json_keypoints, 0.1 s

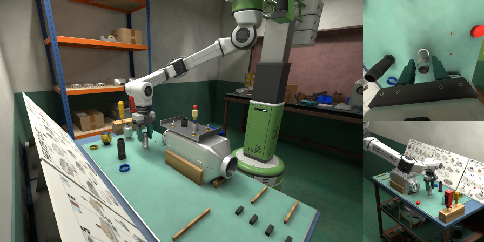R 789 -199 77, 0 0 -100, -100 0 0, 44. Base. Camera 1186 484 407, -65 -70 -30, -74 68 2
{"arm": {"points": [789.6, -199.4, 196.8, 821.2, -199.6, 76.7, 757.5, -199.3, 76.9]}, "base": [0.0, 0.0, 0.000]}

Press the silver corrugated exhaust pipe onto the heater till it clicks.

{"arm": {"points": [788.9, -198.6, 185.8, 820.8, -198.8, 65.8, 757.1, -198.6, 65.8]}}
